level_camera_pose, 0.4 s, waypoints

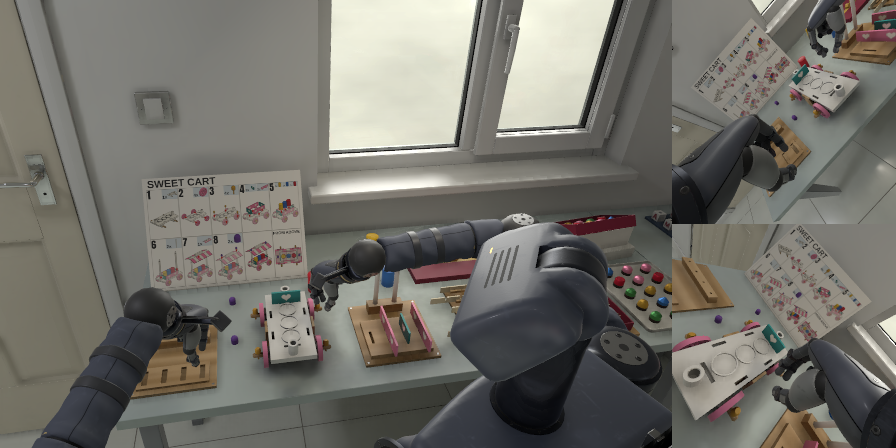R -10 749 866, -5 100 6, -60 -7 80, 15, tips 15 32 124, 24 62 125, 7 62 126, -10 41 65, -21 40 59. L -243 706 666, 0 100 1, -9 1 -100, 11, tips 15 -28 124, 16 -66 125, 6 -43 74, -10 -41 66, -21 -39 60. Base. Camera 868, 1 53 85, 100 -2 0
R498687467495600506440493580015t500500500i500500500m500500500r500500500l500500500 L439676417500600501491501400011t500500500i500500500m500500500r500500500l500500500 B500500500

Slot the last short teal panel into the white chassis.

R513690461496600502416495554015r500499500l500500501 L439676417500600501491500400011
